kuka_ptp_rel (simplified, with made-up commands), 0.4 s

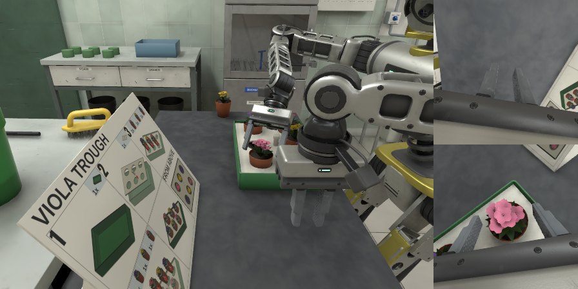R joints 99 40 -112 118 -118 33 39, 450 -12 91, 39 59 -71, 83 -55 0, 84. L joints 114 57 -110 92 -77 90 -64, 469 320 151, 0 0 -100, 99 -12 0, 25. Torso joints 388. Base. Camera 658 640 466, -11 -87 -47, -99 12 1

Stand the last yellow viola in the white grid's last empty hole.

R: PTP_REL {A1 10.54, A2 6.35, A3 0.40, A4 1.19, A5 20.30, A6 5.77, A7 -10.99}
L: PTP_REL {A1 -0.11, A2 -0.12, A3 -0.03, A4 -0.10, A5 -0.02, A6 -0.08, A7 0.01}
